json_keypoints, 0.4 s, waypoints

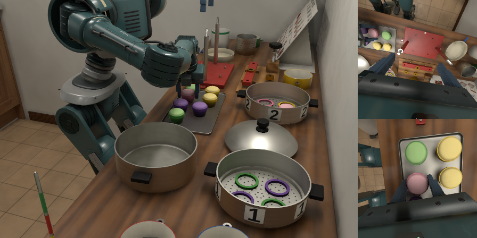R 289 23 41, -6 32 -95, 98 18 0, 51. L 282 281 298, 0 0 -100, 0 100 0, 110. Base. Camera 601 -1021 552, -27 83 -49, 95 32 0
{"right": {"points": [295.9, -15.9, 154.8, 254.0, 16.1, 41.3, 324.1, 29.3, 41.5]}, "left": {"points": [282.3, 281.1, 418.4, 282.2, 346.0, 298.3, 282.1, 216.0, 298.5]}, "base": [0.0, 0.0, 0.000]}

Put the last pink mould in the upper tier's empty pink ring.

{"right": {"points": [361.9, 5.6, 215.1, 320.1, 37.7, 101.9, 388.4, 50.5, 101.6]}, "left": {"points": [281.5, 280.7, 418.1, 281.5, 345.5, 298.1, 281.4, 215.5, 298.2]}, "base": [0.0, 0.1, 0.000]}
